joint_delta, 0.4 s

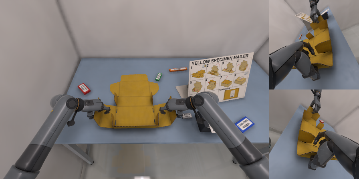R joints 2 38 -16 109 69 -66 -49, 480 -190 859, 5 11 -99, 35 93 12, 26, tips 17 17 108, 27 75 109, 6 44 75, -13 41 67. L joints -3 30 -11 112 60 -69 -47, 477 187 861, 6 -11 -99, -43 89 -13, 26, tips 17 -17 108, 27 -75 109, 6 -44 75, -13 -40 67. Torso joints 742. Base. Head 0 50. Camera 128 0 1493, 64 0 -77, 0 -100 0

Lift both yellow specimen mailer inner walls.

R584500456504559415457499t501501500i500500500m500500500r500500500 L587509458498576400443499t500499499i500499501m500500500r500500500 B500500500
